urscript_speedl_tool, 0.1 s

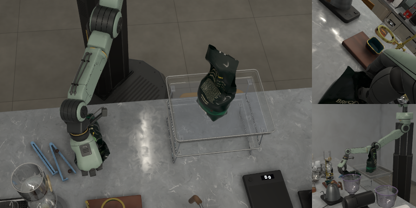R -175 1387 581, -6 99 15, 33 16 -93, 0, tips 19 49 147, 28 67 150, 5 64 150, -16 60 145. Camera 1483, 3 86 51, 100 -4 0

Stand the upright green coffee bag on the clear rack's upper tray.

speedl(in_tool([0.002, 0.011, 0.017, -0.07, 0.02, 0.03]), a=5)
rq_move(255)
set_thumb([0.000, 0.000, 0.000])
set_index([0.000, 0.000, 0.000])
set_middle([0.000, 0.000, 0.000])
set_ring([0.000, 0.000, 0.000])
